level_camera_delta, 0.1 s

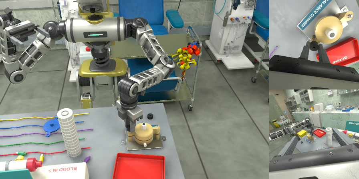R -422 468 956, 77 13 -63, -63 -1 -78, 110. L -32 773 747, 0 100 0, 64 0 -77, 26. Camera 867, -1 61 79, 100 2 0

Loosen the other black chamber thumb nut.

R500500500500500500500 L500500500500511501513
